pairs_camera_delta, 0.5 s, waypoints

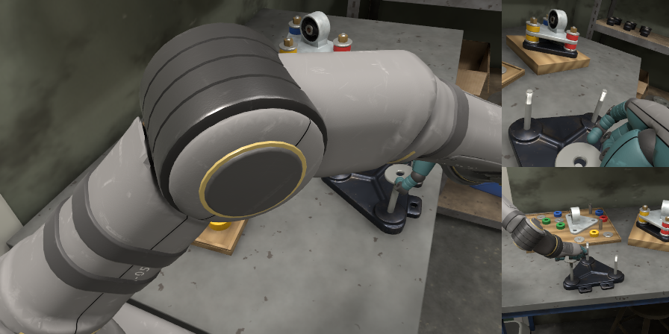R 220 9 583, -40 52 75, 42 -63 66, 24, tips 13 14 91, 14 63 92, 5 38 54. Base. Camera 516, -6 -74 -67

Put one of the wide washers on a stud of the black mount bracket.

position x=+0 y=+7 z=+6 rotation rx=+0.1 ry=-0.3 rz=+0.2 grip=-15 thumb thumb_x=+0 thumb_y=+3 thumb_z=-1 index index_x=+1 index_y=-4 index_z=-1 middle middle_x=+0 middle_y=+0 middle_z=-1 | base forward=+0 left=+0 turn_left=+0.0
